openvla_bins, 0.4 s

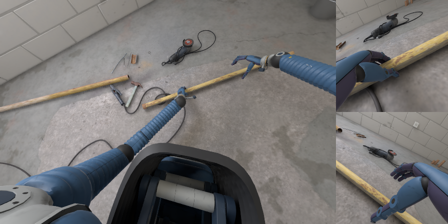R 519 -305 879, -29 33 90, -46 -87 17, 112, tips 15 -22 141, 23 105 142, 6 105 142, -10 106 137. L 169 -141 1035, 49 12 86, 30 91 -30, 24, tips 20 -55 141, 23 -98 142, 6 -90 143, -10 -89 138. Camera 957, -12 -34 -93

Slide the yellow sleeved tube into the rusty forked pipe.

128 128 128 128 128 128 245 128 128 128 128 128 128 128 128 128 128 128 128 124 115 94 126 120 132 18 127 127 128 128 128 128 128 132 127 128 134 127
